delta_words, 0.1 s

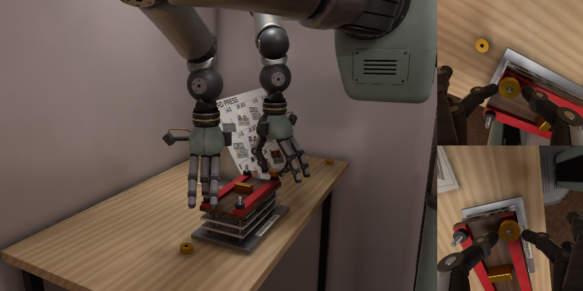R 136 326 935, 0 100 0, 79 0 -62, 31, tips 0 -25 145, 23 81 143, 0 23 146, -23 81 144. L -28 324 807, 1 100 0, 12 0 99, 32, tips 0 25 144, 23 -82 143, 0 -24 146, -23 -88 141. Base. Camera 1250, 0 27 96, 100 2 0

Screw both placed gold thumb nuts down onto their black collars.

R up 22 tipaway 0 open 10t500495500i500514492m500504500r500514491 L up 23 open 9t500505500i500485491m500497500r500488491 B500500500
